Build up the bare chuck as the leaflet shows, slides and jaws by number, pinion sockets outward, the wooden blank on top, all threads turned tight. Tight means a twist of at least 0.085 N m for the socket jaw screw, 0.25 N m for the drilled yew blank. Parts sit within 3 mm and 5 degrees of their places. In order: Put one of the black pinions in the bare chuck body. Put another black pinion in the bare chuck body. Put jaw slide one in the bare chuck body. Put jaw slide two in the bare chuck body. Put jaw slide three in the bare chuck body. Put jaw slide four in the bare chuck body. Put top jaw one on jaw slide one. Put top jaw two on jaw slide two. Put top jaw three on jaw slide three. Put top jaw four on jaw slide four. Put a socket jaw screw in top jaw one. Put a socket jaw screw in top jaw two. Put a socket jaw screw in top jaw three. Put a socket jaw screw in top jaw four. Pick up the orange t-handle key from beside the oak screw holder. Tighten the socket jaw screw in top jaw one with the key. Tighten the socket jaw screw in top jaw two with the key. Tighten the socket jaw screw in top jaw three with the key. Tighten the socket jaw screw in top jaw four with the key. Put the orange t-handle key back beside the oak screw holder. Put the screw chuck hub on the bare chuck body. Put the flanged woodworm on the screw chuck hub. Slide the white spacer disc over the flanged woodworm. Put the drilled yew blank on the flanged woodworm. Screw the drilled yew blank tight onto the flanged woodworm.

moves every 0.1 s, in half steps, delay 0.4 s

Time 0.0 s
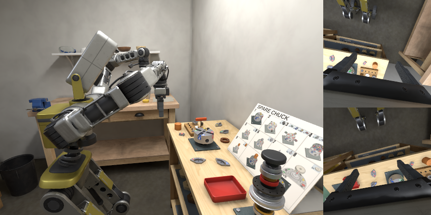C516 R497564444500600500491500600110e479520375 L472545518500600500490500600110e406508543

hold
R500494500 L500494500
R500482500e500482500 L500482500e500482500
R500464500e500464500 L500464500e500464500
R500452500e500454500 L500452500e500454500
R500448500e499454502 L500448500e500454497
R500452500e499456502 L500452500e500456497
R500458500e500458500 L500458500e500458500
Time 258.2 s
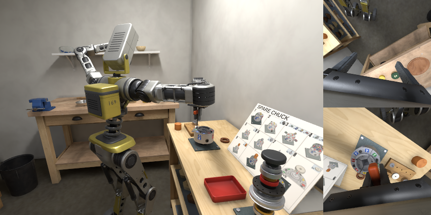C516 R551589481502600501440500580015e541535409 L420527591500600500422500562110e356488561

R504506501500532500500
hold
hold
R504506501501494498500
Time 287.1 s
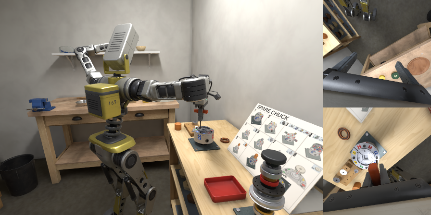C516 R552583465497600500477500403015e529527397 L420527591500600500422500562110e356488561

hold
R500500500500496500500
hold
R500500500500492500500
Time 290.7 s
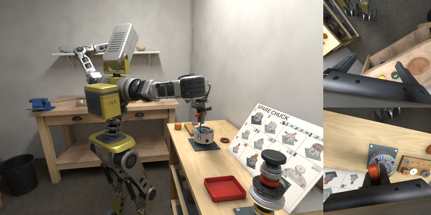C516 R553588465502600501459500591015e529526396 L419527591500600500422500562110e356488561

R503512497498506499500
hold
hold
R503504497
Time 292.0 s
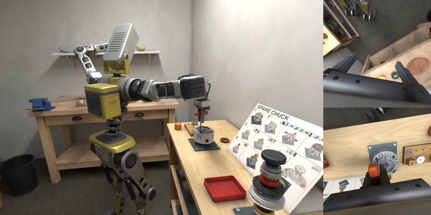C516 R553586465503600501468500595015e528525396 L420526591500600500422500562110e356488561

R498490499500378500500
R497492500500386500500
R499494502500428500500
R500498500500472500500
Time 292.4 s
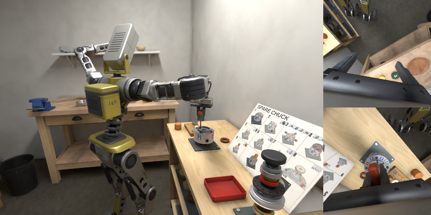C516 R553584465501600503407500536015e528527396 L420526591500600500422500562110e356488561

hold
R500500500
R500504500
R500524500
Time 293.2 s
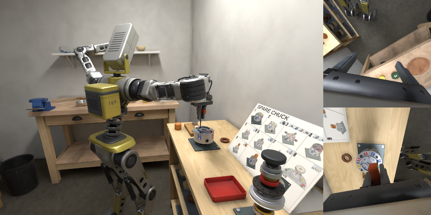C516 R553582465499600503408500461015e528527396 L420527591500600500422500562110e356488561

R502512501500580500500
R503512500500602500500e500504500
R503512500500606500500
R503512500500606500500
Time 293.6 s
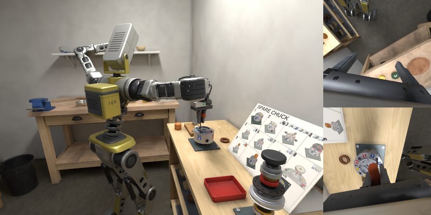C516 R553588465499600503406500467015e529527396 L419526591500600500422500562110e356488561

R503512500500600500500
R503512500500564500500
R501512498499526502500
hold
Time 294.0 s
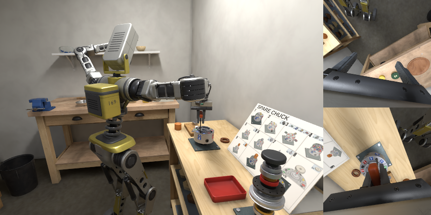C516 R553588465501600502404500527015e529527396 L419527591500600500422500562110e356488561

hold
R501504498
R500498500500492500500
R498492499500452500500
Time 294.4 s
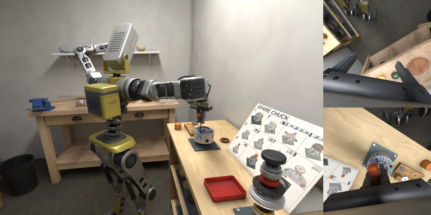C516 R553588465502600502427501568015e529526396 L419527591500600500422500562110e356488561

R498488499500408500500
R500486500500384500500e498508496
R500488500500380500500
R499490502500380500500
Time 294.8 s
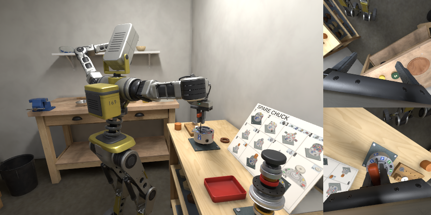C516 R553588465502600502423500564015e529526396 L420527591500600500422500562110e356488561

R497490500500380500500
R497490500500380500500
R498490499500380500500
R500490497500378500500
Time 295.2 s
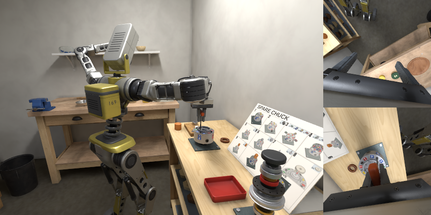C516 R553585465500600503403500476015e528527396 L420526591500600500422500562110e356488561

R500490497500386500500e504512501
R500494500500428500500
hold
R500500500500496500500
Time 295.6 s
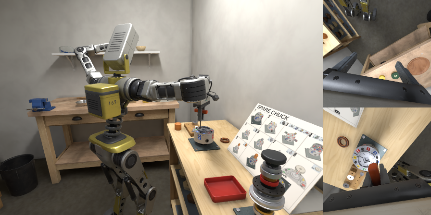C516 R552583465498600502446500416015e529528396 L420526591500600500422500562110e356488561

hold
hold
R500524500
R500544500500498500500
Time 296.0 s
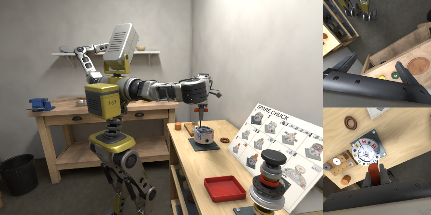C516 R552582465497600501487500401015e530529396 L420527591500600500422500562110e356488561

R500540500
R500522500500506500500
R500512500500534500500
R502512501500562500500
R502512501500578500500
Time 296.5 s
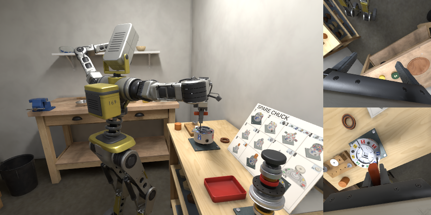C516 R552588465497600501488500401015e529529396 L420527591500600500422500562110e356488561

R502512501500582500500
R502512501500582500500
R502512501500578500500
R502512501500550500500
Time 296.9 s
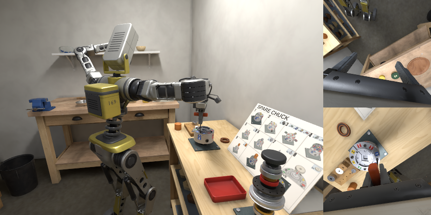C516 R552588465498600502452501412015e529528396 L419527591500600500422500562110e356488561

hold
hold
hold
R500504500
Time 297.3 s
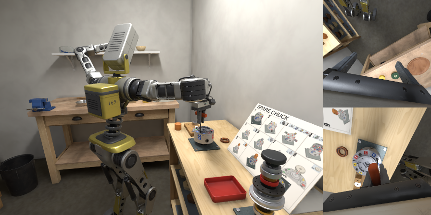C516 R553588465500600502417501444015e529528396 L419527591500600500422500562110e356488561

R500498500500494500500
R498492499499452502500
R498488499500408500500e503510503
R498488499502384501500
R498488499502380501500
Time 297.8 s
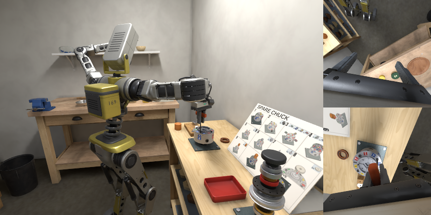C516 R553588465500600502415501447015e529527396 L420527591500600500422500562110e356488561

R500488500500380500500
R500490500500380500500
R501490498500380500500
R501490498500380500500
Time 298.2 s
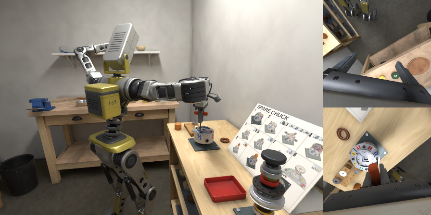C516 R552586465498600501466500406015e529529396 L420526591500600500422500562110e356488561

R501490498500380500500e503508500
R501490498500386500500e503512500
R500494500500428500500e503506503
R500498500499472502500
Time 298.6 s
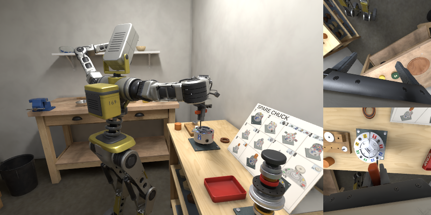C516 R552584464498600499550500414015e530529397 L420526591500600500422500562110e356488561

hold
R500500500
R500504500
R498524499
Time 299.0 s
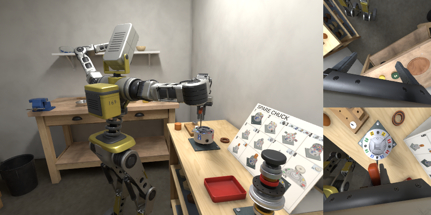C516 R553582464499600498592500461015e531531397 L420526591500600500422500562110e356488561

R498542499503500500500
R500538500
R500522500
R499510502
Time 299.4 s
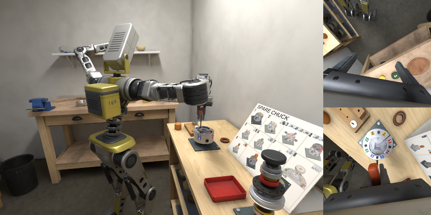C516 R553583464498600497592501462015e531531397 L420527591500600500422500562110e356488561

hold
hold
R499498502
R500492500
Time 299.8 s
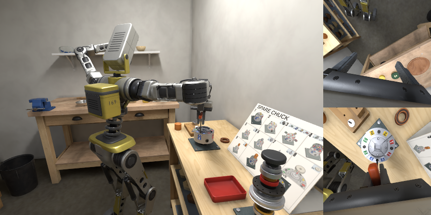C516 R553589464499600499593501462015e530530397 L420526591500600500422500562110e356488561

R499490502e503524500
R499494502500498500500e503526500
hold
hold
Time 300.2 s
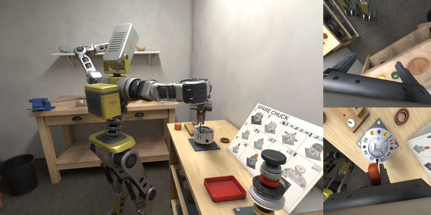C516 R553589464499600498593501462015e530530397 L420527591500600500422500562110e356488561

hold
hold
hold
hold
Re503522500
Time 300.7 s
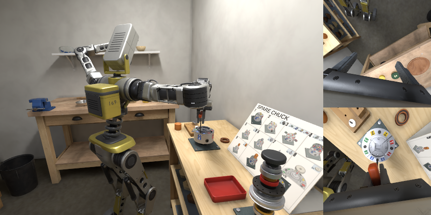C516 R552588464498600498593501463015e531533397 L420526591500600500422500562110e356488561

Re504538501 Le499502502
hold
hold
hold
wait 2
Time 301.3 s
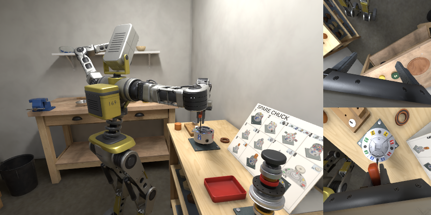C516 R552588464498600498593501463015e531537397 L420527591500600500422500562110e356488561

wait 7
R500506500
R500512500500506500500
R498512499500544500500e501506498
R499506502500586500500e500506497
R499504502502608501500
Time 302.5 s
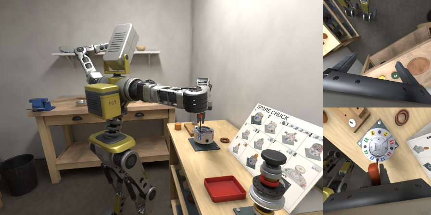C516 R553588464499600498593501463015e531538397 L420527591500600500422500562110e356488561

R499504502502612501500
R497504503502612501500
R497504503502606501500e500502497
R497504503502568501500
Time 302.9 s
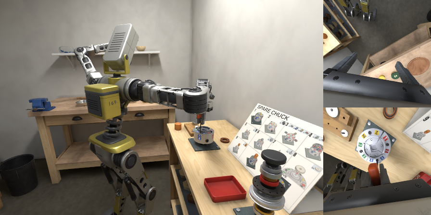C516 R553589464498600499571500429015e531539397 L420526591500600500422500562110e356488561

hold
R497504503500504503500
hold
hold
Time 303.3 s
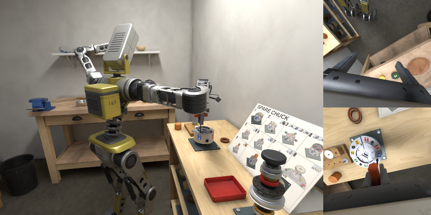C516 R553589464498600501502501400015e530538396 L420527591500600500422500562110e356488561

R497504503502536501500
R497504503502572501500
R497504503502586501500
R497504503502588501500e497504497
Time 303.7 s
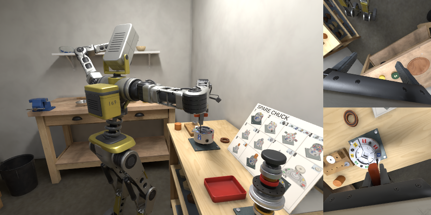C516 R553589465498600500497500400015e530538396 L420527591500600500422500562110e356488561

R497504503502588501500
R499504504502582501500
R499504504503554503500
hold
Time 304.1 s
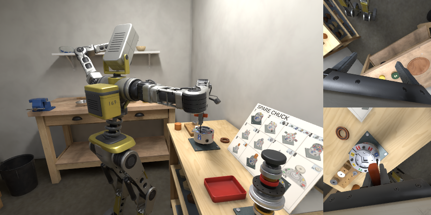C516 R553589465499600501451501413015e530538396 L420527591500600500422500562110e356488561

R497504503502506501500
hold
hold
R499504504502548501500
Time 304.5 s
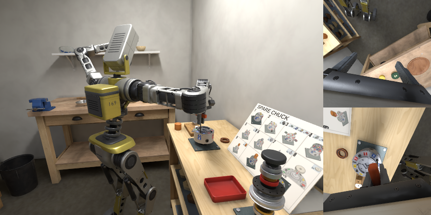C516 R553589465500600502417501444015e530538396 L420526591500600500422500562110e357489561

R499504504502590501500
R499504504502572501500e498504499 Le499500502
hold
hold
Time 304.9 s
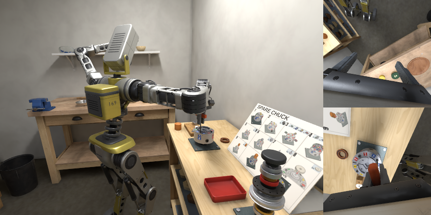C516 R553589465500600502415501447015e529538396 L420526591500600500422500562110e357489561

hold
R499504504502494501500
R499500504502484501500
R499478504503480500500
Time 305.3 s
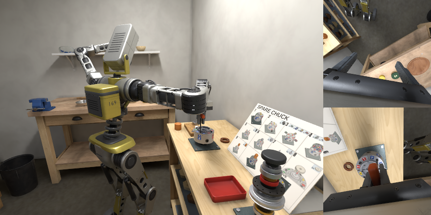C516 R553589465501600502401501484015e529538396 L420526591500600500422500562110e356489561

R502452504503476500500
R511448502502446501500
R526462501500412500500
R534478503500394500500
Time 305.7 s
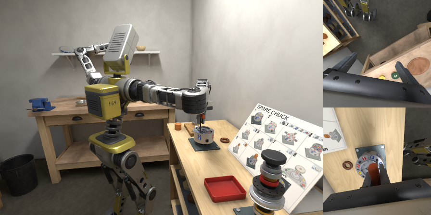C516 R553589465500600501403501477015e530538396 L420527591500600500422500562110e356489561

R536490502498390499500
R536498502498390499500
R536500502500388500500
R537502503500388500500
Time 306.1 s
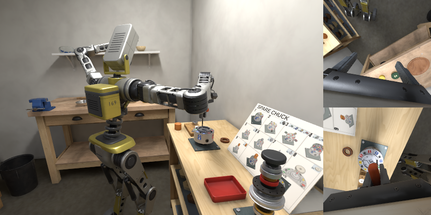C516 R556579465499600503424501435015e531538397 L420527591500600500422500562110e356489561

R534506503501394498500
R524516502501418498500
R516524500500446500500
R507518501500472500500
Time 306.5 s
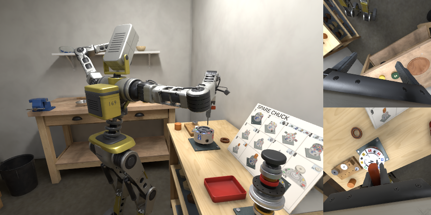C516 R564579466497600501494501400015e535538401 L420527591500600500422500562110e356489561

R502506501
hold
hold
R501518498497502500500
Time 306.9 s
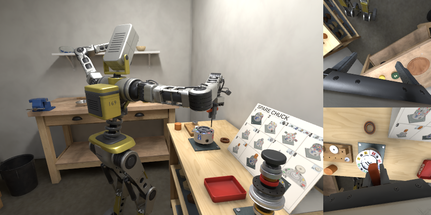C516 R568582466497600500545501411015e537538403 L420527591500600500422500562110e356489561

R501534498497504500500
R501532498
R498520499
R500514500
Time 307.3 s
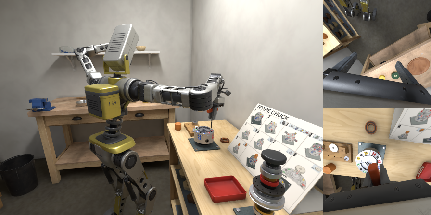C516 R569583466498600500546501411015e537538403 L420527591500600500422500562110e356489561

R500514500500506500500
R500510500499534502500
R499510502499566502500
R499510502499584502500
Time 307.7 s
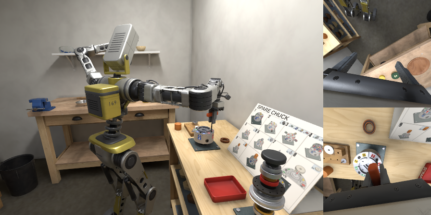C516 R569589466498600499545500411015e537538403 L420527591500600500422500562110e356489561

R499510502500582500500
R499510502500554500500
R497510500500524500500
hold
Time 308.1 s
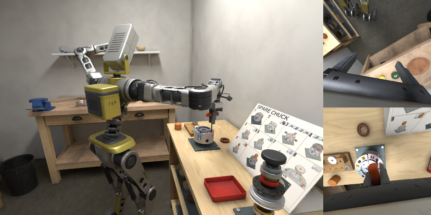C516 R569589466497600499516500401015e537538403 L420527591500600500422500562110e356489561

hold
R500510500500494503500
R500506500500484503500
R497486500499486502500
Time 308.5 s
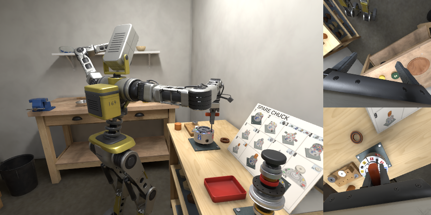C516 R569589466498600500485500401015e536537402 L420527591500600500422500562110e356489561

R498464506500492500500
R493454539500494500500
R490462576500490500500
R488480603500486500500
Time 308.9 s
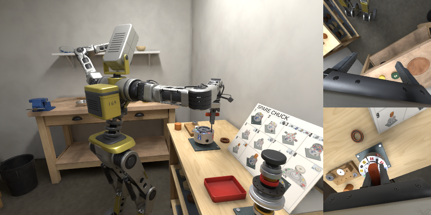C516 R569589466497600500492500400015e536537402 L420527591500600500422500562110e356489561

R487492610500486500500
R486502609500486500500e550506593
R487510605500488500500e541502591
R488530590500488500500
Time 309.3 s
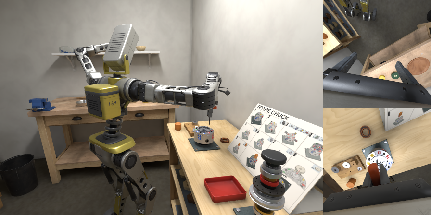C516 R567581477497600500498500400015e541538408 L420526591500600500422500562110e356489561

R490548573501490498500
R495556543503492500500
R498550517
R500530503500498500500
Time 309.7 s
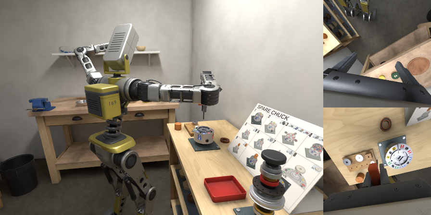C516 R564582499497600499508499400015e552540428 L420527591500600500422500562110e356488561

hold
hold
hold
hold
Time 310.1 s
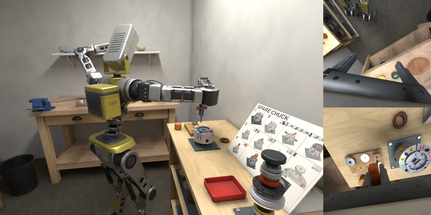C516 R563593507497600500513500401015e554543436 L420526591500600500422500562110e356489561

hold
R500514500502500501500
R500528500
R500528500
R500520500
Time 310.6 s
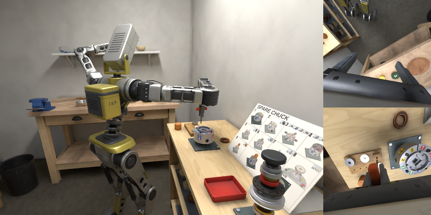C516 R563593507497600499513499401015e554543437 L420527591500600500422500562110e356489561

R500516500
R500516500
hold
hold
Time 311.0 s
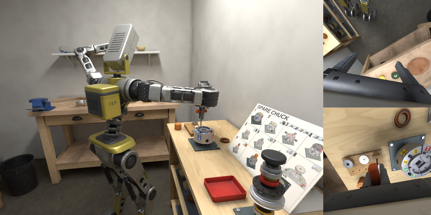C516 R563598507497600500513500401015e554544436 L420527591500600500422500562110e356489561

R500500500
hold
R500504500
R500520500
